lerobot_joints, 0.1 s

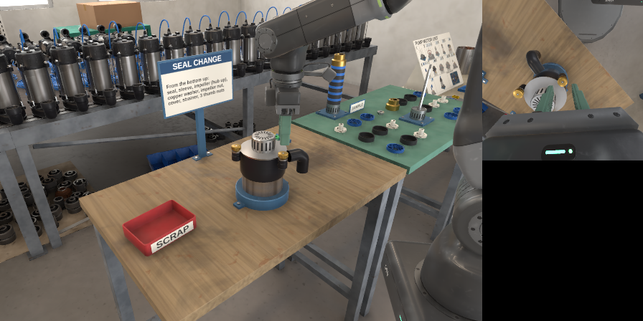R joints 25 21 93 0 67 149, 409 -230 201, 0 1 -100, -12 99 1, 36. Torso joints 376. Camera 400 492 534, 13 -86 -49, -99 -15 -1
{"j1.pos": 24.5, "j2.pos": 20.5, "j3.pos": 93.2, "j4.pos": 0.2, "j5.pos": 66.5, "j6.pos": 148.6, "grip.pos": 32, "t1.pos": 375.8}

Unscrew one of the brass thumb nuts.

{"j1.pos": 24.4, "j2.pos": 20.7, "j3.pos": 93.9, "j4.pos": 0.0, "j5.pos": 65.4, "j6.pos": 150.1, "grip.pos": 32, "t1.pos": 375.9}
